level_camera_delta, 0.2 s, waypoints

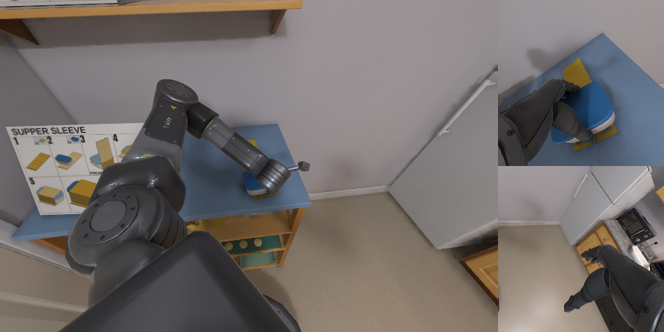R 500 234 -119, 0 100 0, 73 0 68, 96, tips 15 -12 123, 21 106 124, 4 106 125, -13 107 122, -28 104 102. L 48 516 433, 3 98 18, 27 16 -95, 96, tips 14 10 124, 21 -107 124, 3 -102 126, -12 -104 122, -28 -97 106. Base. Head 47 45. Camera 1413, -1 72 70, 100 2 0

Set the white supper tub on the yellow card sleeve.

R500500501t500500500 L500502500499500500488t499477503i500514504m500509500r501506501l499499499 B500500500 E499500
